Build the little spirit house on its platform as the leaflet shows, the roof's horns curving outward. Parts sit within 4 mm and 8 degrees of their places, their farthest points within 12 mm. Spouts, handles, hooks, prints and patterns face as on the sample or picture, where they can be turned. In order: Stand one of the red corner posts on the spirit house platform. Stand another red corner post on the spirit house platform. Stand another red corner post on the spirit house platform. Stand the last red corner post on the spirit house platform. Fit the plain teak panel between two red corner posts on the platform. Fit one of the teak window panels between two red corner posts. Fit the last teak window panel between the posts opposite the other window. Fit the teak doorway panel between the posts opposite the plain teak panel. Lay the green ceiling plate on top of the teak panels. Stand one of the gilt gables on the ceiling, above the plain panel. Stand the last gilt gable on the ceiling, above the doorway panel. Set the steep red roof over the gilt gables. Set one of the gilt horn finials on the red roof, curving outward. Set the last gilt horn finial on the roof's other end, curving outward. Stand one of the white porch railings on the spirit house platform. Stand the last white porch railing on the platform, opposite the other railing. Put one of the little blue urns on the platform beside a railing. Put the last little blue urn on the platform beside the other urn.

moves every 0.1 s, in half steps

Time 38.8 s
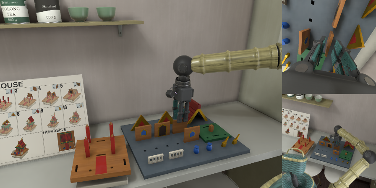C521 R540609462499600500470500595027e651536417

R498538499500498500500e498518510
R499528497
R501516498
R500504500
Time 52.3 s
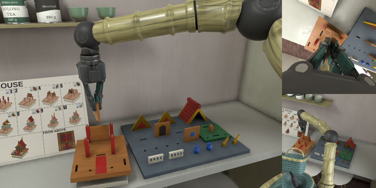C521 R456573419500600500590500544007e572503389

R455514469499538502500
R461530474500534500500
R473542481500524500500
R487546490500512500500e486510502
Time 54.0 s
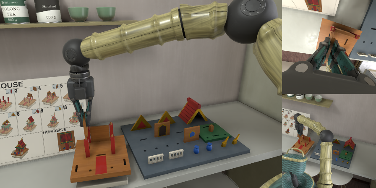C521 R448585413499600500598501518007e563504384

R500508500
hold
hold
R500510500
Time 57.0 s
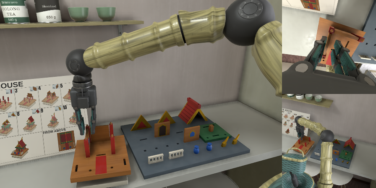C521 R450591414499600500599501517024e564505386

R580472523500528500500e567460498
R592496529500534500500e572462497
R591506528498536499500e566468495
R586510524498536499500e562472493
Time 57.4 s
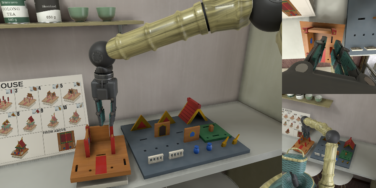C521 R468588420498600500600502493024e579497385

R588512525501538498500e560472490
R589512527501538498500e556474488
R589510527498538499500e556474488
R588510525498536499500e554476487
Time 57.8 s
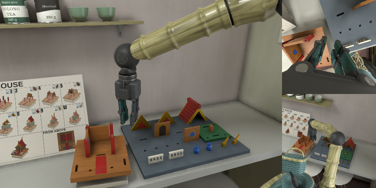C521 R488591425499600500593501464024e593491383

R585512526501536498503e550478486
R587512526501538498500e549480485
R587510526500538500500e548480482
R586512524498536499500e545484483
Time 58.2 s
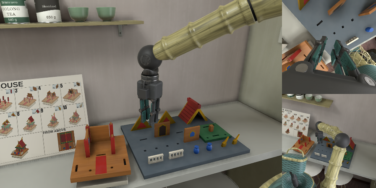C521 R507593431498600500579502439024e604486379

R586512524499536497500e543486482
R587512526501536498500e541486481
R587510526501536498500e540484481
R586512524500538500500e536486483
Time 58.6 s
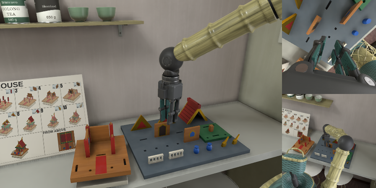C521 R524596436499600500562501422027e614483376

R585514526500538500500e534488483
R585522526499536497500e532494488
R581526524501532498500e526498492
R561532517501522498500e518500499
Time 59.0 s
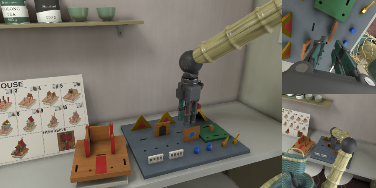C521 R543600442499600500538500407027e622481373

R537532510501512498500e507504508
R517526506e499504508
R504516502e496502505
Re496500500
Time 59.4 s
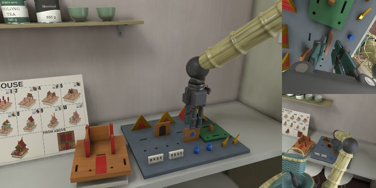C521 R550606444499600500530500405027e623482375

hold
R500498500
hold
R500502500
R498512499
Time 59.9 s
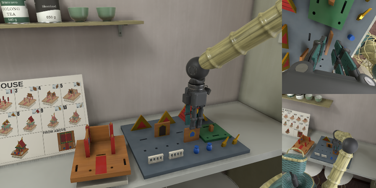C521 R550606444500600501530501405027e622482375

R498526499
R500536500
R500538500
R500528500
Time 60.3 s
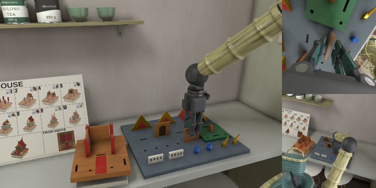C521 R550614444500600500530501405027e620484377

R500514500
hold
hold
R498500499500500500473
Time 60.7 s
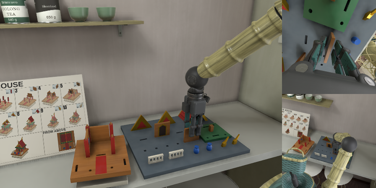C521 R550615444500600501530501405027e619484378

hold
R500500500
hold
hold
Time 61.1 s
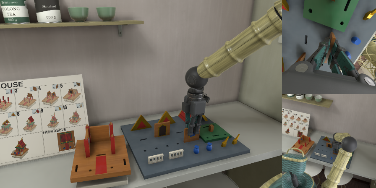C521 R550616444500600500530501405007e619484378

hold
R498496499
R498486499
R498470499500498500500e518494490
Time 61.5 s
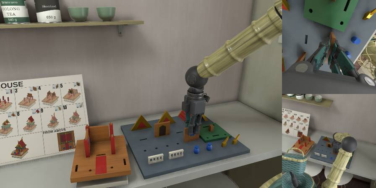C521 R550614444500600500530501405007e619484378

R491444496500496500500
R481426494500492500500
R462432487500480500500
R445448481500468500500e502500501
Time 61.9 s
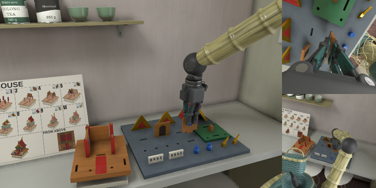C521 R546601443499600501538501408007e622481373

R437466480498464499500
R434472481497464501500
R431476477499464502500
R432476476502464501500e481510513
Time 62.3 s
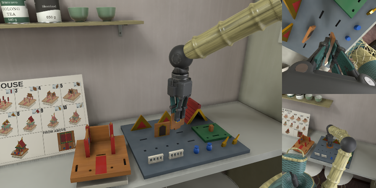C521 R531594438499600500562500422007e618482375

R434480476500464500500
R433482478499464502500
R429482478499464502500
R429480477500464500500e470512517
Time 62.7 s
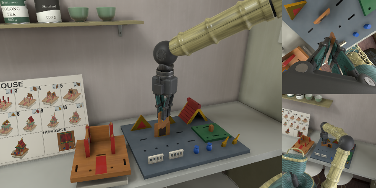C521 R519590434499600500579501439007e612484378

R432480476500464500500e469514519
R433482478500464500500e468514516
R433482478499466502500e467514516
R431480477499466502500e465514515
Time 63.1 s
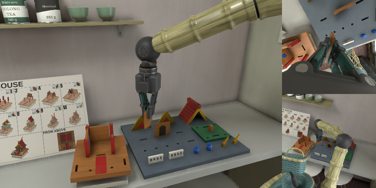C521 R502585428500600500594500466007e605487381

R431480477500464500500e460516515
R431482477500464500500e458518514
R429484477500464500500e457518511
R432486476500464500500e457518511
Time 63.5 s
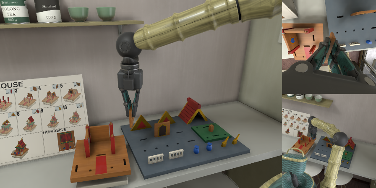C521 R486581423500600500600500493007e595491384

R429488477501464503500e453520512
R431496477501468503500e451522511
R445510481500478500500
R462520487500488500500
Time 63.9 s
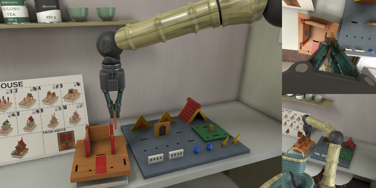C521 R472581418500600500599500516007e585495386

R481518494
R495510498499498502500
R501504498
hold
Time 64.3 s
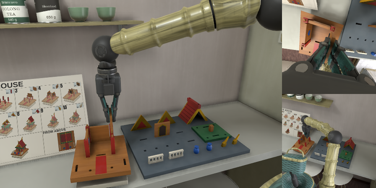C521 R469583418499600500598501519007e583497387

hold
hold
R500502500
R498506499503500499500
R498512499
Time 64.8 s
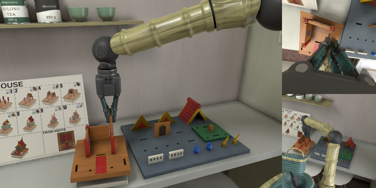C521 R469584417499600500598501518007e582497387

R501512498
R502508501
hold
hold
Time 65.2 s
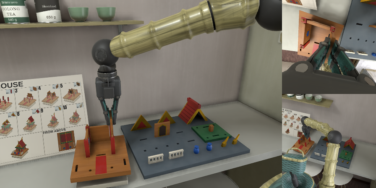C521 R469586418500600501598500518007e582497387

hold
R499510497
R501524498
R500540500498500499500e495516515
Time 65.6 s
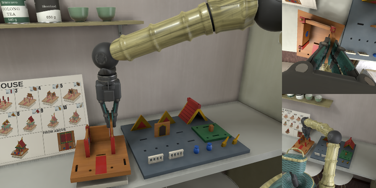C521 R469590417500600501598500518007e581497387

R498550499e494520519
R500550500e492516514
R499538497e494510508
R499526497
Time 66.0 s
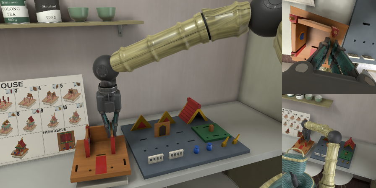C521 R469599417500600500598500518007e579501390

R500518500
R502516501
R500516500
R500514500
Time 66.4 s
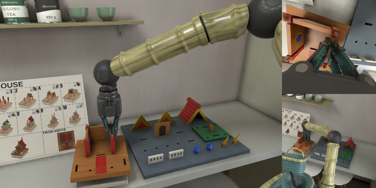C521 R469602417500600500598500518007e579502391

R500512500
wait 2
R500506500
R500502500
R500500500
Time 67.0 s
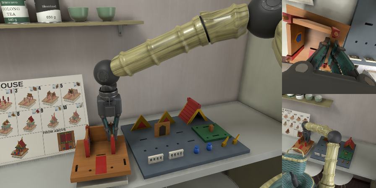C521 R469602417500600500598500518007e579502391

R500500500500500500517
hold
hold
R498498499
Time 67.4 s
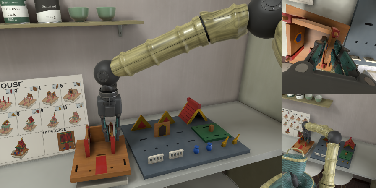C521 R469603417500600500598500518024e579502391

R498496499
R500484500
R502470501
R507450503500492500500e520492500
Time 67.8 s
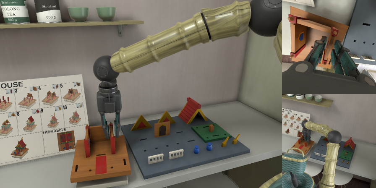C521 R469599417500600500598500518024e579501390

R514440508500482500500e530494507
R523448517500472500500e536498512
R529466522500466500500e537506519
R534482526498464499500
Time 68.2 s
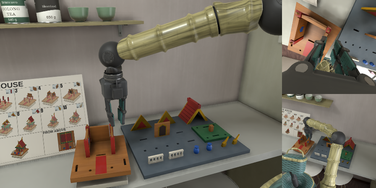C521 R475588421499600500591500540024e587500392

R539490531498462499500
R539498531500464500500
R540500529500464500500
R540504527500464500500e544520529
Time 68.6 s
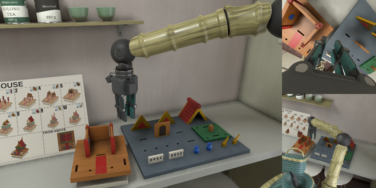C521 R484587428499600500577501564024e596503398

R540508529500464500500e543524531
R540512529500464500500e540524527
R540512529501464498500e539524525
R538512528501464498500
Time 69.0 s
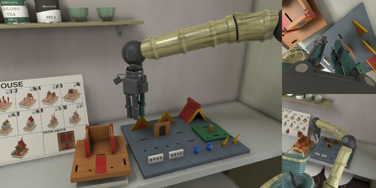C521 R492590434500600500556500583024e606509404

R538512528500464500503
R538514528500464500500
R540514529500464500500
R538514528500464500500e540530523
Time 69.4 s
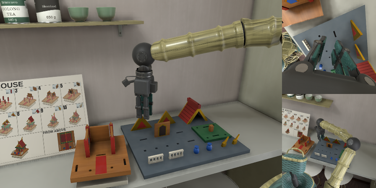C521 R501593441499600500531501595027e614513408

R538514528500464500500e540532523
R538516528500464500500e537528519
R536516527500464500500e536526518
R537518526500464500500e535526516
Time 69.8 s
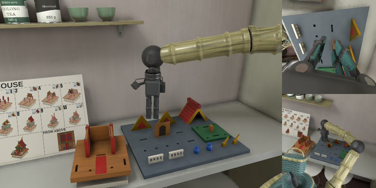C521 R509596447499600500504501600027e623520413

R538520528501464498500e535528516
R538524528501464498500
R534526526500464500500
R527530519500472500500
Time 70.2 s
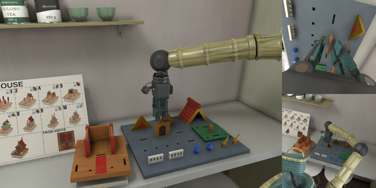C521 R517602453499600499477500597027e630526416

R520532514500482500500
R510524507
R503514503500498500500
hold
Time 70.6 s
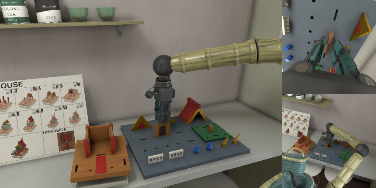C521 R519607455499600499471500596027e632529418

hold
hold
R501514498
R499528497e501516507
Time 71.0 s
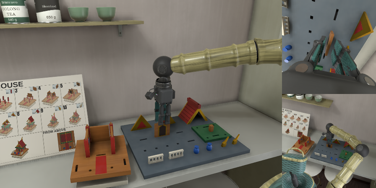C521 R519609454499600499471500596027e632530418

R500538500e500520511
R499538502e499516508
R500526500e498510505
R499514497e498506504
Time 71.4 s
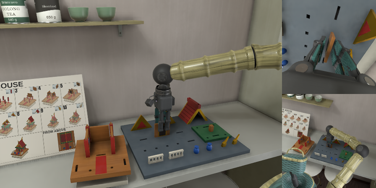C521 R519615455499600499471501596027e632533420

Re499502502
hold
hold
R500498500500500500473
hold
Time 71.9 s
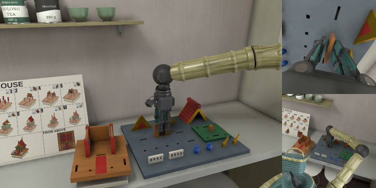C521 R519616455499600499471500596026e632534420

hold
hold
hold
hold
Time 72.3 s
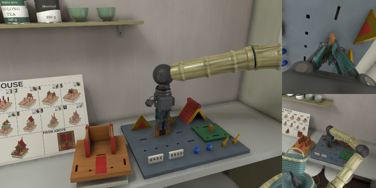C521 R519616455499600499471500596007e632534420

R498494499
R498480499
R494458495
R486434487e493472486
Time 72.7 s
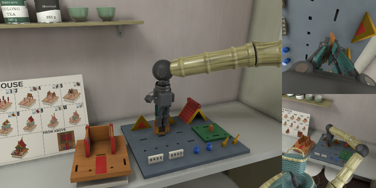C521 R518609454499600499471500596007e632531419

R470426473501502498500e481468485
R451428458501504498500e464464483
R438438448500504500500e453464483
R432448443500504500500e447466482
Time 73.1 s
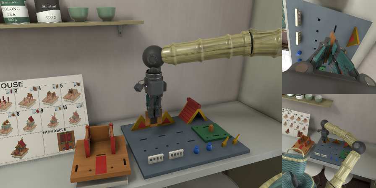C521 R507594444500600500474500596007e625524415

R431456440500504500500e442470482
R427460438500504500500e440472482
R426462436499504502500e438474481
R426466436e438476481
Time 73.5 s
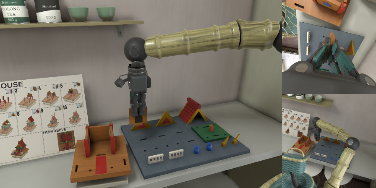C521 R492586431500600500476500597007e611517411

R427466438500504500500e436476477
R427464438500504500500e435476475
R426468436500504500500e435480475
R426472436499504502500e433482474
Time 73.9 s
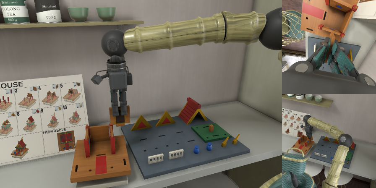C521 R475579417500600500479500598007e597512406

R426484436499504502500e431488473
R427500438e432494476
R441518451500502500500e444502483
R465530471e468508494
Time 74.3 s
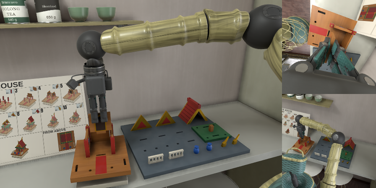C521 R461580405500600500481500598007e582510400

R486530487e488510503
R497518497
hold
R501502498
